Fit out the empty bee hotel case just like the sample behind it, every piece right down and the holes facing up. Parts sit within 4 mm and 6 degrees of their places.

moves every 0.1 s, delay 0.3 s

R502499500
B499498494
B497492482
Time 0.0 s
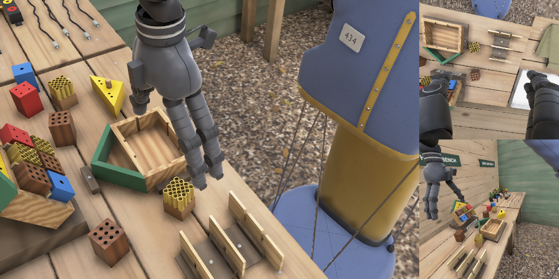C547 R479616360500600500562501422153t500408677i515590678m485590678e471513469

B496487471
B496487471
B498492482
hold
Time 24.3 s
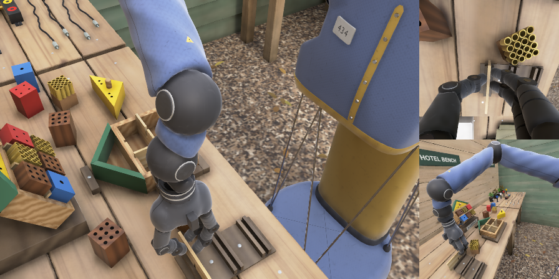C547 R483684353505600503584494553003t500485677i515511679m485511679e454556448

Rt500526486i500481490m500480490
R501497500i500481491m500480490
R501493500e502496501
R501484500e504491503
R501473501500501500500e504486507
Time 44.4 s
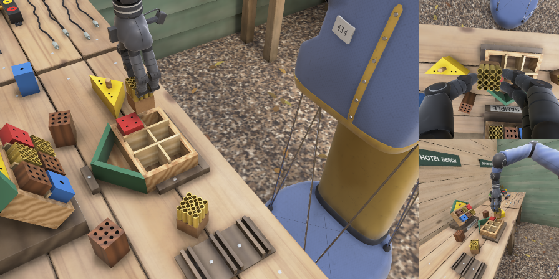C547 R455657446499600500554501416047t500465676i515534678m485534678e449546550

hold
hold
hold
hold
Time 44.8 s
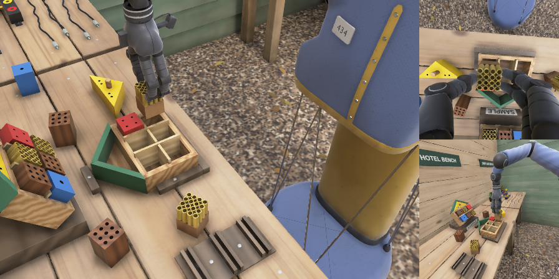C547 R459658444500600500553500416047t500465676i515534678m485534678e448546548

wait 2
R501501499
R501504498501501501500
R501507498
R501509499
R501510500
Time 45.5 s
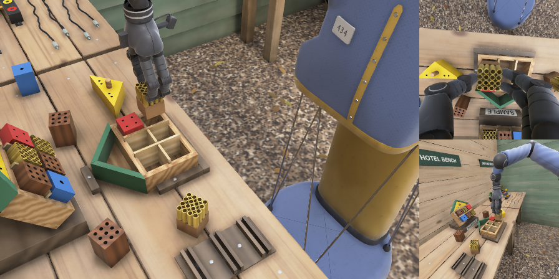C547 R459658443500600500554500416047t500465676i515534678m485534678e448546548

R502510501
R502511500
R501514500e496507499
R501518500
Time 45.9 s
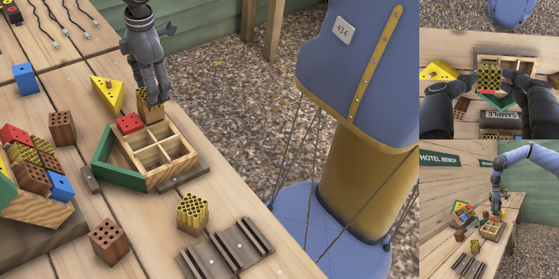C547 R459663443500600501553501415047t500465676i515534678m485534678e446548546

R502521500
R501523500
R501520500
R502512500
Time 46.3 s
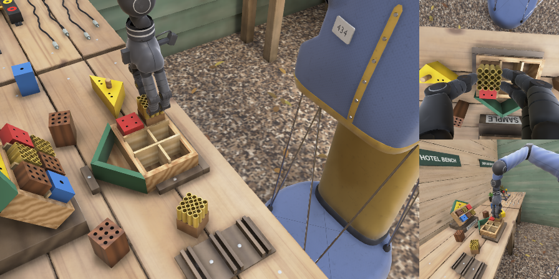C547 R459669443500600501553501415047t500465676i515534678m485534678e444551544

R502503500
hold
hold
R501499499t500511497i500492498m500491498
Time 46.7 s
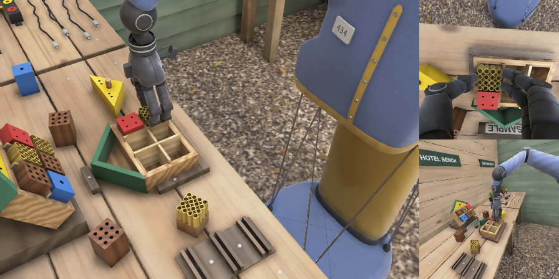C547 R459678443500600501553501415047t500465676i515534678m485534678e441556542

R501500499t500504499i500497499m500497499
Rt500499500i500501500m500501500
Rt500498500i500502500m500502500
R501498500t500497500i500503500m500503500
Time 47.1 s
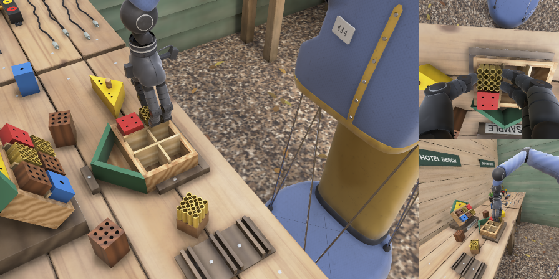C547 R459678443500600500553501415047t500465676i515534678m485534678e441556543

R501496500t500496500i500505500m500505500
R499488501t500488500i500512500m500512500e504495507
R493481504t500488500i500512500m500512500e506493514
R476482513e507499524
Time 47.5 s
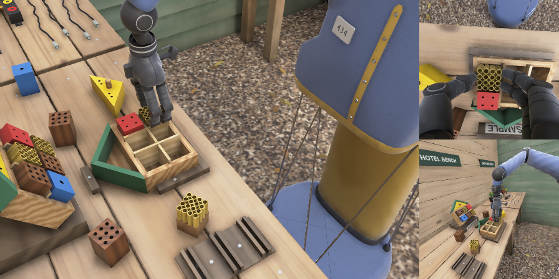C547 R459678443500600500553500415051t500462677i515536678m485536678e441556543

R460489522500501500500e506508532
R450494527e506511534
R447496528500502501500
R447497528501502501500
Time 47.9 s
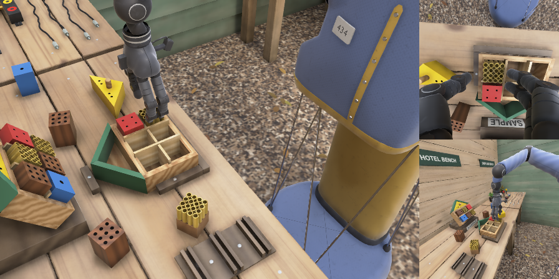C547 R454672446500600500553500415075t500451677i515548678m485547678e444554548

R449498527501502501500e504511521
R448498527501502501500e503509516
R447497527500502501500e502510514
R447498528500502501500e501509511
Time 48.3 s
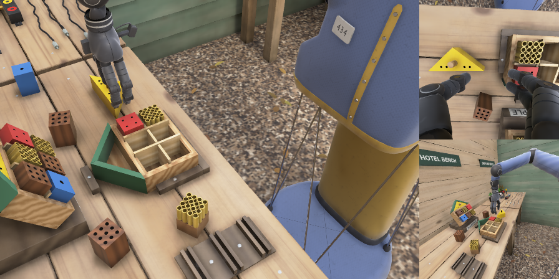C547 R432671457501600500551499414077t500450677i515549678m485549678e446559561

R448499528501502502500e500507506
R448498528501502502500e499505503
R448498527501502502500e498505500
R447498528500502502500e497505497
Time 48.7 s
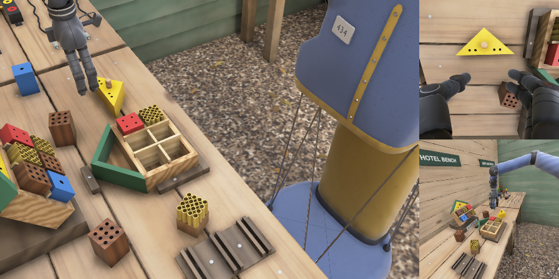C547 R409671469501600499548499413077t500450677i515549678m485549678e447562568

R447499528501502501500e495505493
R449499526501502501500e493504489
R453500524e492504487
R463501519501501502500e493504488
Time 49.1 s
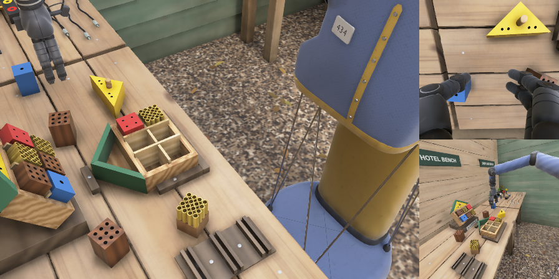C547 R387671481501600499546499411077t500450677i515549678m485549678e447564568

R474501513e495503490
R486501507
R494501503
R499500500
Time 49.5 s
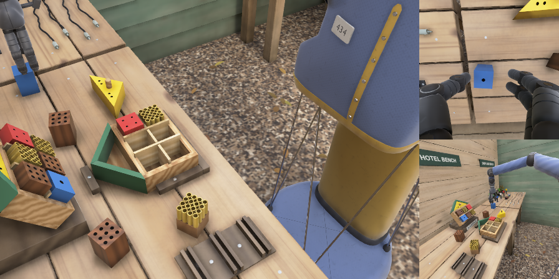C547 R367671491501600499544499410077t500450677i515549678m485549678e445565564

R501500499
hold
hold
hold
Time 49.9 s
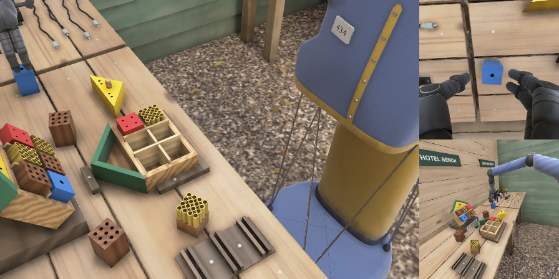C547 R362673493500600500544500410077t500450677i515549678m485549678e444565563

R502503497t500505500i500495500m500495500
R502509494499499500500
R502513494t500505500
R502513496t500505500i500495500m500495500
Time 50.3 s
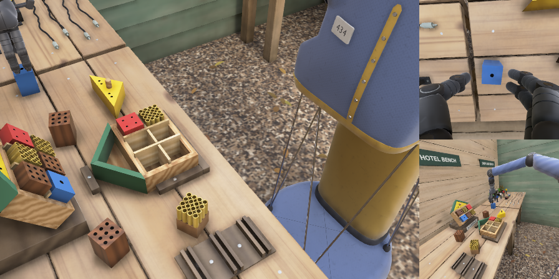C547 R362673493500600500544500410077t500450677i515549678m485549678e444566563

R502511498t500505500i500495500m500495500
R502508500t500505500i500495500m500495500
R502503500t500505500i500495500m500495500
Rt500505500i500495500m500495500
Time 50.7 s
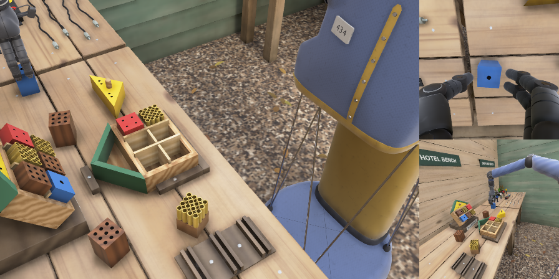C547 R362679491500600499545499411065t500456677i515543678m485543678e443568562

Rt500505500i500495500m500495500
Rt500505500i500495500m500495500
Rt500501500i500495500m500495500
Ri500500501m500500501
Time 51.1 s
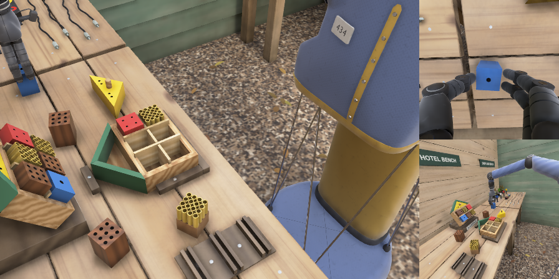C547 R363681491500600499545499411054t500462677i515537678m485537678e442569562

R502496500t500506498i500497499m500497499
R502492500t500512497i500494498m500494498
R503483499t500516496i500490497m500490497
R506472496e502488495
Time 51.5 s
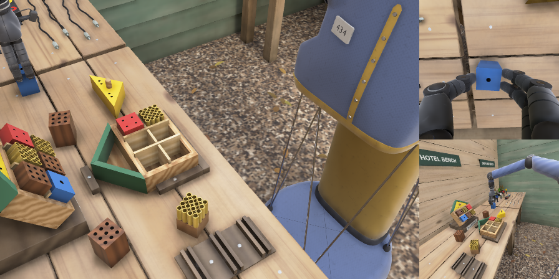C547 R363681491500600499545499411050t500462677i515535678m485535678e442569562

R517462489i500489498m500489498
R529458481
R541465474501499500500
R548473469e505487499
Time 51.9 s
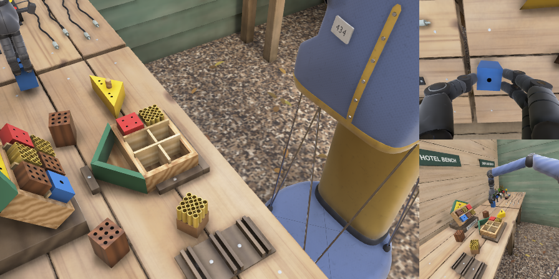C547 R364673490500600499545499411047t500465676i515534678m485534678e444567563

R551481466500498499500e504489498
R552487466e502492496
R554491465500498499500e501493494
R554494465e499495492
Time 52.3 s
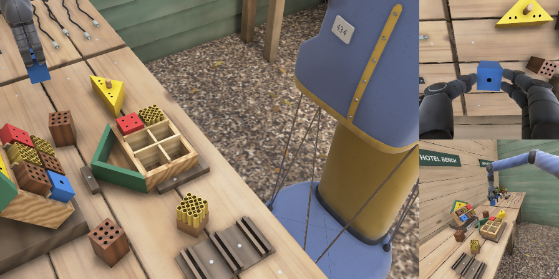C547 R381660479499600500546500411047t500465676i515534678m485534678e447560565

R555496464500498499500e498495490
R555498465e497495487
R555498465499499498500e496495484
R555498464499498498500e496495482
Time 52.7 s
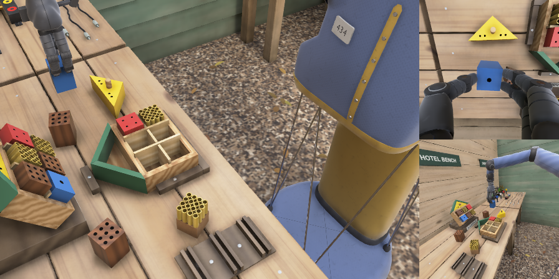C547 R403657465499600500548501412047t500465676i515534678m485534678e448555563

R554499465e495494478
R555499464500498499500e495493475
R555498464e495492472
R555499464499499499500e496492470
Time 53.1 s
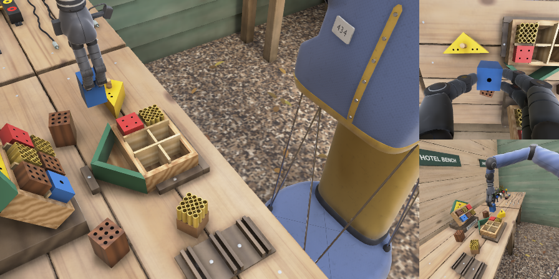C547 R425657451499600500550500413047t500465676i515534678m485534678e448552556

R555499464499498499500e496491467
R555499465e497492464
R554499465e497493462
R552500467e498493462
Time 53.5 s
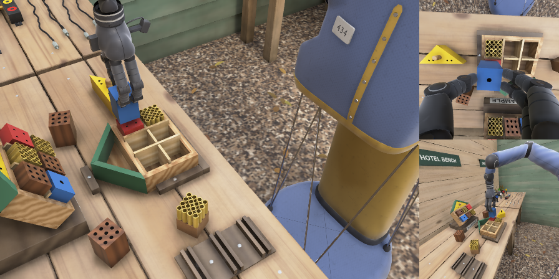C547 R448657436499600500552501414047t500465676i515534678m485534678e446546543

R542500473499499499500e499495468
R531501480e498499477
R519502489e498503488
R510501494e498504495
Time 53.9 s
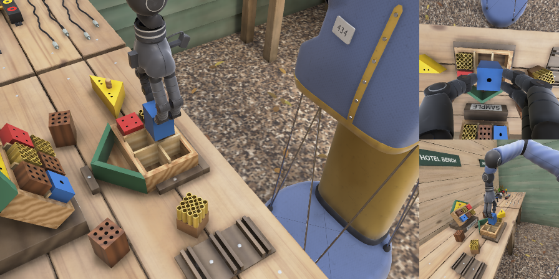C547 R469657422499600500553501415047t500465676i515534678m485534678e446541526

R505501497e498504499
R503500498500500499500
hold
hold
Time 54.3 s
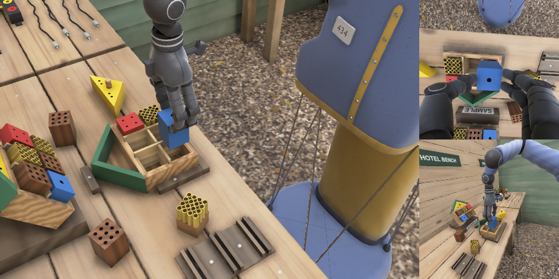C547 R475658418499600500553500415047t500465676i515534678m485534678e446540518

hold
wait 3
R500501500499500500500
R498504500
R499507500499500500500
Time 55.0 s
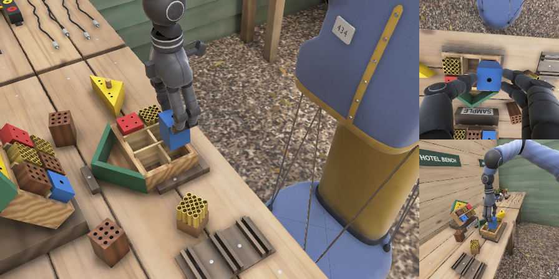C547 R475658418500600500553500415047t500465676i515534678m485534678e446541517

R501508500
R502509500
R501510499
R501512499
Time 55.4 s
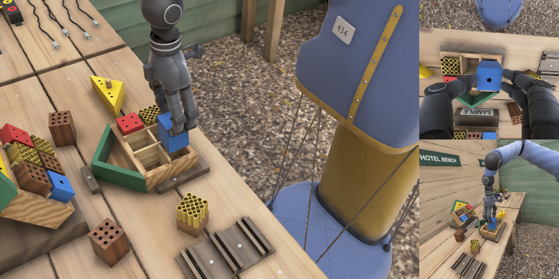C547 R474661418500600498553498415047t500465676i515534678m485534678e445542518

R502514500
R502519500e494510496
R501522500
R501523500500500501500
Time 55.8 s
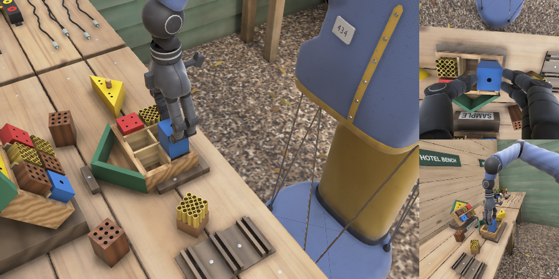C547 R474666418500600498553498415047t500465676i515534678m485534678e443546517

R502521500
R501511500
R502503500
hold
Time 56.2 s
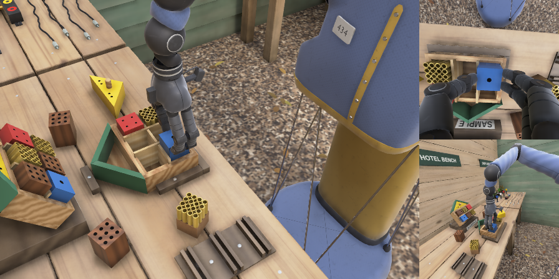C547 R474676418500600499553499415047t500465676i515534678m485534678e440550514

hold
R501499499t500510498i500492498m500492498
R501500499t500503499i500497499m500497499
R501500500t500499500i500501500m500501500
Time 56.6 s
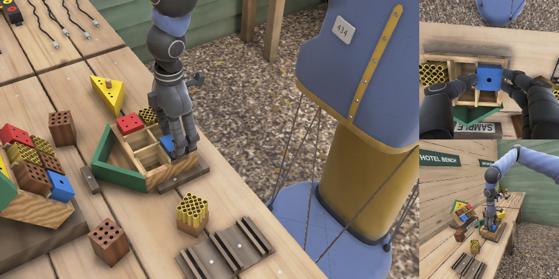C547 R474678418500600498553499415047t500465676i515534678m485534678e439552513

Rt500498500i500502500m500502500
R501497500t500497500i500503500m500503500
R501494499t500496500i500504500m500504500
R500485497t500488500i500512500m500512500
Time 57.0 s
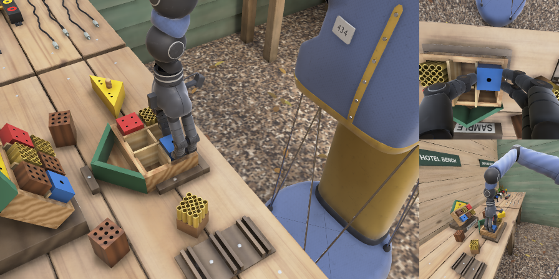C547 R474678418500600498553499415049t500463676i515535678m485535678e439553513

R497478491500502500500t500488500i500512500m500512500e506489501
R489481475500511500500i500509500e505491487
R481488459500522500500e502498471
R477495451501529499500e499505463
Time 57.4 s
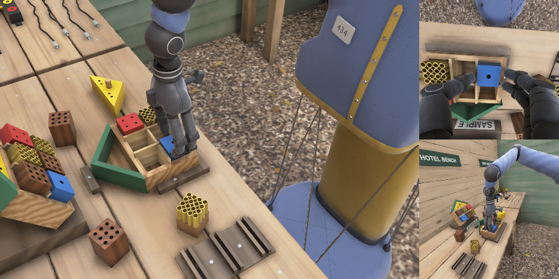C547 R474675417500600498553499415064t500456677i515542678m485542678e439551514

R476497451500533500500e498509463
R477498453500534500500e499510463
R478498454500534500500e500510462
R478499453500534500500e501512461
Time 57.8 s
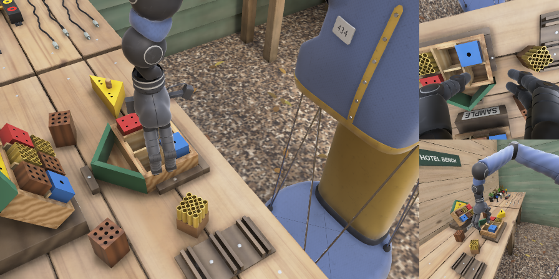C547 R465670400500600499522499403077t500450676i515548678m485549678e441549503

R478499453500534501500
R477500452500533501500
R477501453500531501500
R481502459500523501500e505513464
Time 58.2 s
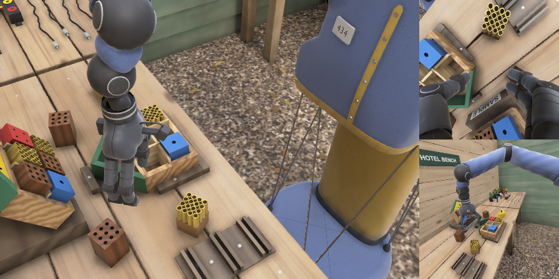C547 R455670381501600500473500404077t500450676i515548678m485549678e441552486

R485502468499512501500e506508471
R491502480499505501500
R496503491
hold
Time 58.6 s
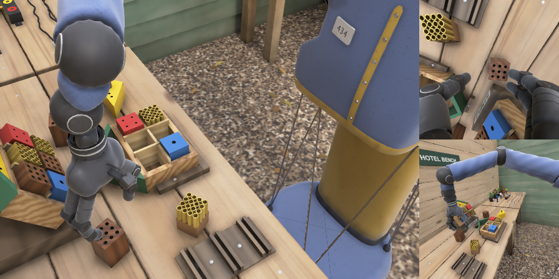C547 R446671362501600501438501421077t500450676i515548678m485549678e443558469

R500500500
R501500500
hold
R502499499
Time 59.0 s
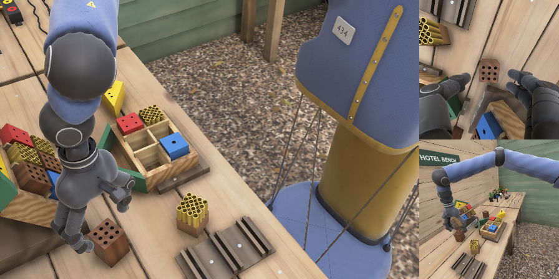C547 R444672358501600500436500423077t500450676i515548678m485549678e445560464

hold
hold
hold
hold
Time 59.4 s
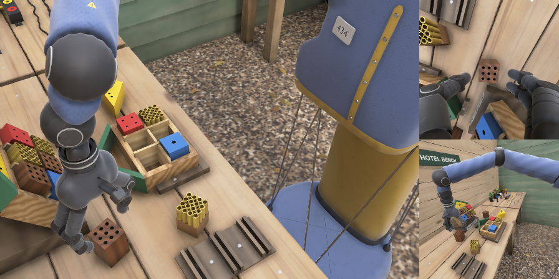C547 R444672358500600500437500423077t500450676i515548678m485549678e444560464

hold
R501499500
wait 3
R502504500t500505500i500495500m500495500
R503510500
R503514499t500505500i500495500m500495500
R503515499t500505500i500495500m500495500
R502513500t500505500i500495500m500495500
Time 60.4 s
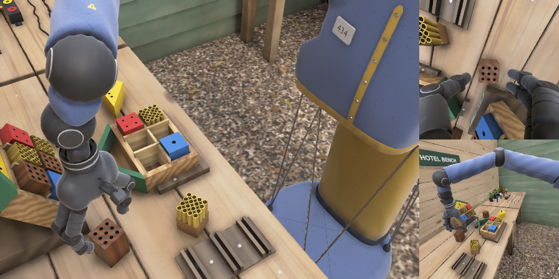C547 R444674358500600500437500423073t500452676i515547678m485547678e444560464

R502508500500500501500t500505500i500495500m500495500
Rt500505500i500495500m500495500
R502500500t500505500i500495500m500495500
Rt500505500i500495500m500495500
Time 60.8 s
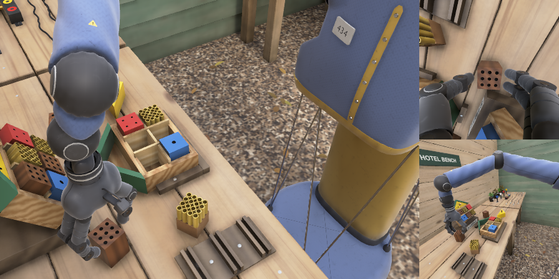C547 R444680358500600500437500423061t500458676i515541678m485541678e443564463

Rt500505500i500495500m500495500
Rt500505500i500495500m500495500
Rt500501500i500499500m500499500
R502497500t500505499i500496499m500496499
